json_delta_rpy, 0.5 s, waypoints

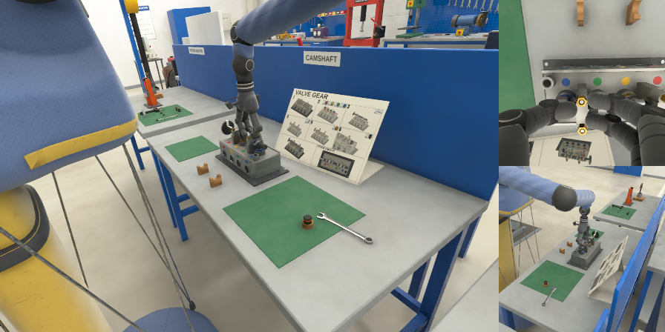R 612 11 151, 1 0 -100, 25 97 0, 12, tips 0 -18 159, 15 17 160, -15 16 160. Camera -11 -726 539, 56 68 -47, 74 -67 -10

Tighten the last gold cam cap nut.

{"arm": {"position": {"x": -2.7, "y": 6.7, "z": -0.6}, "rotation": {"roll": -0.1, "pitch": 0.4, "yaw": 56.1}, "grip": 0.07, "thumb": {"thumb_x": 0.0, "thumb_y": -0.1, "thumb_z": 0.0}, "middle": {"middle_x": 0.0, "middle_y": 0.2, "middle_z": 0.0}}}
